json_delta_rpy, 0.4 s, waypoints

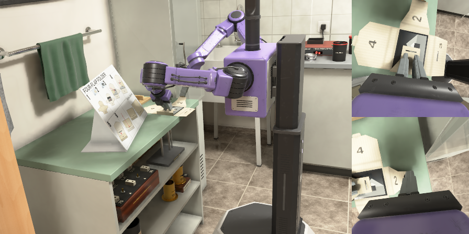R 470 -194 40, 42 -3 -90, -6 -100 0, 0. L 476 -14 30, -2 -59 -81, -100 4 -1, 15. Base. Camera -295 1541 626, 40 -85 -35, -91 -40 -8

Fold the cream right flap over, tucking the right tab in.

{"right": {"position": {"x": 2.6, "y": 20.7, "z": 21.8}, "rotation": {"roll": 0.1, "pitch": 0.0, "yaw": 0.1}}, "left": {"position": {"x": 0.5, "y": 0.0, "z": -5.7}, "rotation": {"roll": 0.2, "pitch": 0.1, "yaw": 0.0}}}
